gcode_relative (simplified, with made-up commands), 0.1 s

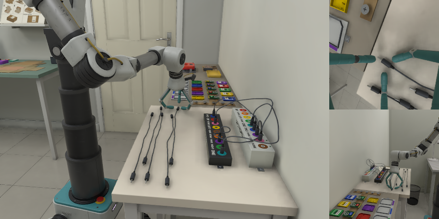R 407 224 -5, 0 36 -93, 2 -93 -36, 40, tips 0 -27 168, 23 13 168, -23 14 168. Base. Camera 611 -817 426, -24 90 -38, 97 25 0

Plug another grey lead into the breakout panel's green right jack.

G91 G1 X-0.4 Y-0.1 Z-2.4 A0.1 B0.0 C0.2 S31.2
M100 (thumb) 0.0 1.8 0.0
M100 (index) -2.0 -0.6 0.0
M100 (middle) 2.1 -1.4 0.0
